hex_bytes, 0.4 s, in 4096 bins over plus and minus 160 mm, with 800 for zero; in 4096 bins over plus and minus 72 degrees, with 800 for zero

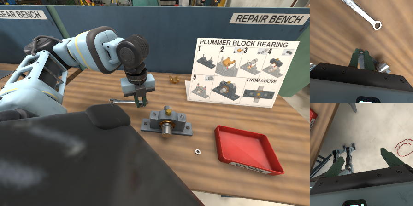R 393 149 -231, 0 100 0, 69 0 -72, 110. L -58 317 294, 0 100 -1, 95 0 32, 16. Base. Head 46 47. Camera 404, 0 73 69, 100 0 0

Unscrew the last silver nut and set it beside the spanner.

800800800800800800000919773ACE7F37F4800E7A800800800800800
